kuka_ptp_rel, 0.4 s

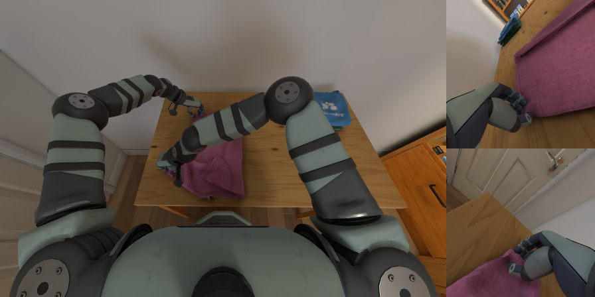R joints 108 -12 65 100 30 10 -53, 338 207 13, 0 0 -100, 26 97 0, 20, tips 13 24 103, 18 57 105, 4 58 104, -11 56 102. L joints 101 24 51 61 22 -37 -96, 622 130 13, 0 -1 -100, -37 93 -1, 15, tips 13 -27 103, 18 -55 105, 3 -55 104, -11 -54 103. Torso joints 647. Base. Head 0 60. Camera 120 1 563, 50 0 -87, 0 -100 0

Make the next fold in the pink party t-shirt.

R: PTP_REL {A1 0.18, A2 0.54, A3 -0.11, A4 1.08, A5 -0.09, A6 0.52, A7 0.16}
R: GRIP(0.0)
R: SET_thumb({thumb_x 0.5, thumb_y 6.7, thumb_z -2.3})
R: SET_index({index_x -1.0, index_y -5.9, index_z -1.7})
R: SET_middle({middle_x 0.0, middle_y -5.4, middle_z -1.0})
R: SET_ring({ring_x 0.0, ring_y -4.0, ring_z 0.0})
L: PTP_REL {A1 0.02, A2 -0.18, A3 0.07, A4 0.07, A5 0.01, A6 0.17, A7 0.16}
L: GRIP(0.0)
L: SET_thumb({thumb_x 0.5, thumb_y -5.6, thumb_z -2.0})
L: SET_index({index_x 0.1, index_y 5.2, index_z -1.6})
L: SET_middle({middle_x 0.0, middle_y 4.3, middle_z -1.3})
L: SET_ring({ring_x 0.0, ring_y 2.8, ring_z 0.0})
